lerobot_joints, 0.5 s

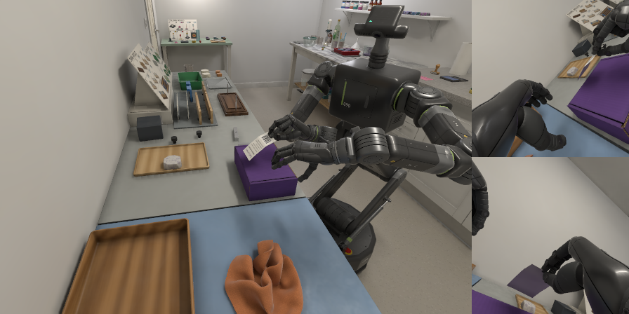R joints 49 -2 -64 97 -67 -90 68, 558 18 178, 89 -30 -34, 31 -16 94, 0, tips 15 40 123, 23 51 125, 6 51 124, -10 43 56, -22 42 51. L joints 83 49 -65 79 111 -48 -35, 632 191 164, 27 -35 -90, -54 72 -44, 69, tips 15 -4 124, 21 -89 125, 4 -89 125, -13 -89 122, -27 -91 109. Torso joints 232. Base. Camera 1078 614 590, -44 -71 -54, -85 52 1
{"right_j1.pos": 49.1, "right_j2.pos": -1.9, "right_j3.pos": -64.2, "right_j4.pos": 97.4, "right_j5.pos": -66.6, "right_j6.pos": -89.7, "right_j7.pos": 68.1, "right_grip.pos": 0, "right_thumb_x.pos": 14.7, "right_thumb_y.pos": 40.5, "right_thumb_z.pos": 123.5, "right_index_x.pos": 23.2, "right_index_y.pos": 50.6, "right_index_z.pos": 125.2, "right_middle_x.pos": 6.1, "right_middle_y.pos": 51.5, "right_middle_z.pos": 124.2, "right_ring_x.pos": -10.3, "right_ring_y.pos": 43.1, "right_ring_z.pos": 55.9, "right_little_x.pos": -22.3, "right_little_y.pos": 42.2, "right_little_z.pos": 51.0, "left_j1.pos": 83.2, "left_j2.pos": 49.1, "left_j3.pos": -64.9, "left_j4.pos": 79.5, "left_j5.pos": 110.6, "left_j6.pos": -47.5, "left_j7.pos": -35.0, "left_grip.pos": 72, "left_thumb_x.pos": 14.9, "left_thumb_y.pos": -4.4, "left_thumb_z.pos": 124.3, "left_index_x.pos": 21.1, "left_index_y.pos": -88.5, "left_index_z.pos": 124.9, "left_middle_x.pos": 4.0, "left_middle_y.pos": -88.7, "left_middle_z.pos": 125.0, "left_ring_x.pos": -12.8, "left_ring_y.pos": -89.5, "left_ring_z.pos": 121.6, "left_little_x.pos": -27.5, "left_little_y.pos": -90.5, "left_little_z.pos": 108.8, "t1.pos": 231.9, "forward.pos": 0.0, "left.pos": 0.0, "turn_left.pos": 0.0}

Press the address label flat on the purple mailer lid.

{"right_j1.pos": 50.5, "right_j2.pos": -1.5, "right_j3.pos": -68.6, "right_j4.pos": 94.8, "right_j5.pos": -66.1, "right_j6.pos": -94.5, "right_j7.pos": 70.1, "right_grip.pos": 0, "right_thumb_x.pos": 13.7, "right_thumb_y.pos": 52.5, "right_thumb_z.pos": 119.5, "right_index_x.pos": 20.9, "right_index_y.pos": 42.2, "right_index_z.pos": 121.9, "right_middle_x.pos": 5.5, "right_middle_y.pos": 44.9, "right_middle_z.pos": 120.6, "right_ring_x.pos": -10.7, "right_ring_y.pos": 42.6, "right_ring_z.pos": 55.5, "right_little_x.pos": -21.9, "right_little_y.pos": 42.3, "right_little_z.pos": 51.0, "left_j1.pos": 83.9, "left_j2.pos": 40.5, "left_j3.pos": -64.0, "left_j4.pos": 72.4, "left_j5.pos": 114.2, "left_j6.pos": -52.7, "left_j7.pos": -42.5, "left_grip.pos": 72, "left_thumb_x.pos": 14.8, "left_thumb_y.pos": -4.4, "left_thumb_z.pos": 124.3, "left_index_x.pos": 21.1, "left_index_y.pos": -88.6, "left_index_z.pos": 124.8, "left_middle_x.pos": 4.0, "left_middle_y.pos": -88.0, "left_middle_z.pos": 125.0, "left_ring_x.pos": -12.7, "left_ring_y.pos": -88.9, "left_ring_z.pos": 121.5, "left_little_x.pos": -27.4, "left_little_y.pos": -90.8, "left_little_z.pos": 108.9, "t1.pos": 232.3, "forward.pos": 0.1, "left.pos": 0.0, "turn_left.pos": 0.0}
